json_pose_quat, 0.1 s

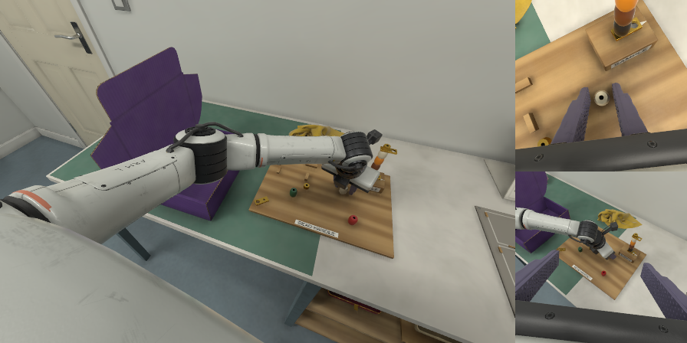R 397 -168 428, 57 52 -64, 61 -78 -9, 128. L 641 -17 34, 44 -11 -89, -24 -97 0, 35. Base. Head 27 47. Camera 141 36 556, 61 31 -73, 45 -89 0
{"right": {"position": [0.397, -0.168, 0.428], "rotation": [0.179, -0.861, -0.275, -0.388], "gripper": 0.128}, "left": {"position": [0.641, -0.017, 0.034], "rotation": [0.029, 0.965, -0.115, 0.233], "gripper": 0.035}, "base": [0.000, 0.000, 0.000], "head": [0.470, 0.820]}

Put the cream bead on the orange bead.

{"left": {"position": [0.640, -0.017, 0.031], "rotation": [0.029, 0.965, -0.115, 0.234], "gripper": 0.000}, "head": [0.468, 0.820]}
